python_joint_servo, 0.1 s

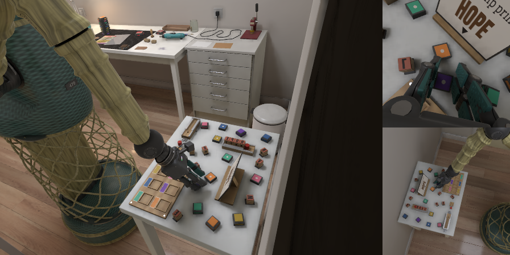R joints 129 2 4 113 143 -16 11, 779 -144 790, 48 24 -84, 45 -89 0, 31. Torso joints 587. Base. Camera 991 -582 1427, -33 70 -64, 93 35 -10
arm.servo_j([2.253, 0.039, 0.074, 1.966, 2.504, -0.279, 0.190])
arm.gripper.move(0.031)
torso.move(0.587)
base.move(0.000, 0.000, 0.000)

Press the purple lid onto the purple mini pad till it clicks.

arm.gripper.move(0.019)
